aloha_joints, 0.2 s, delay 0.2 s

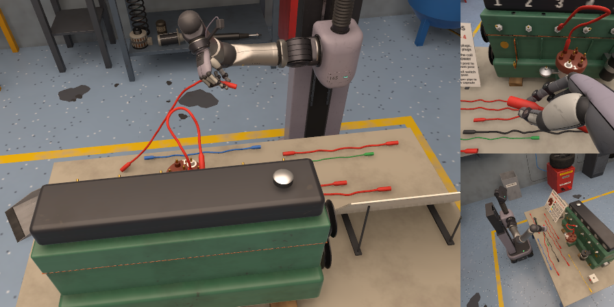R joints 135 86 100 72 -77 -107 37, 372 -453 352, 11 66 -74, 90 -39 -22, 0, tips 20 33 104, 19 56 107, 5 28 63, -8 31 86. Torso joints 583. Base. Camera 1386 -508 1102, -69 4 -72, 10 99 -4
[2.355, 1.505, 1.739, 1.253, -1.339, -1.863, 0.654, 0.00, 0.020, 0.033, 0.104, 0.019, 0.056, 0.107, 0.005, 0.028, 0.063, -0.008, 0.031, 0.086, 0.583, 0.000, 0.000, 0.000]

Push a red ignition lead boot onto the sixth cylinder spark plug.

[2.514, 1.250, 1.737, 1.114, -1.700, -1.994, 0.637, 0.00, 0.020, 0.039, 0.102, 0.018, 0.051, 0.106, 0.004, 0.029, 0.064, -0.008, 0.029, 0.084, 0.583, 0.000, 0.000, 0.000]
